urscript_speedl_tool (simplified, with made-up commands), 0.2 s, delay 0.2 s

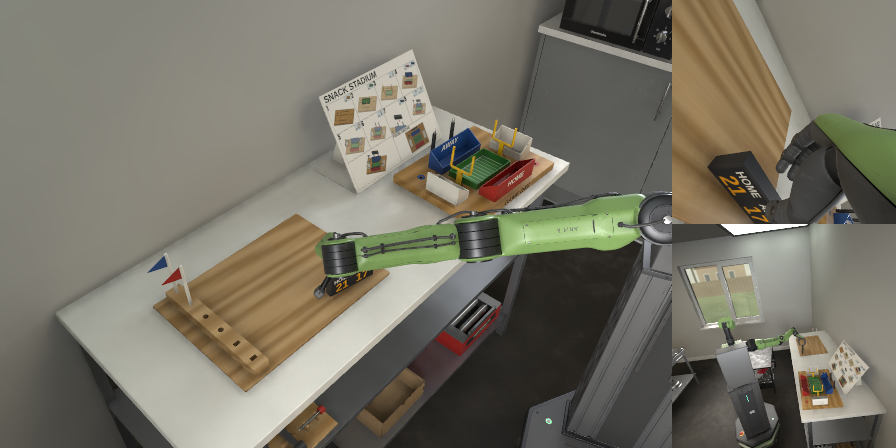R 14 968 979, 43 83 36, -59 -4 80, 32, tips 15 23 124, 21 70 125, 4 70 125, -13 71 122. Base. Camera 1917, 0 65 76, 100 0 0

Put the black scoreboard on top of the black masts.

speedl(in_tool([-0.005, -0.001, 0.005, 0.02, -0.01, -0.02]), a=5)
rq_move(170)
set_thumb([0.000, 0.000, 0.000])
set_index([0.000, 0.000, 0.000])
set_middle([0.000, 0.000, 0.000])
set_ring([0.000, 0.000, 0.000])
set_base([0.000, 0.000, 0.00])
